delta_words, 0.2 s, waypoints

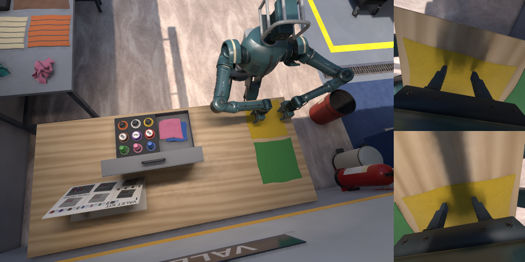R 526 1253 530, 0 100 0, -16 0 99, 56. L 727 1252 562, 0 100 0, 16 0 -99, 56. Base. Camera 1287, 9 94 32, 99 -10 0

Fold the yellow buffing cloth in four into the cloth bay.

R left 1 down 16 tipaway 0 L down 17 away 1 tipaway 0 B500500500
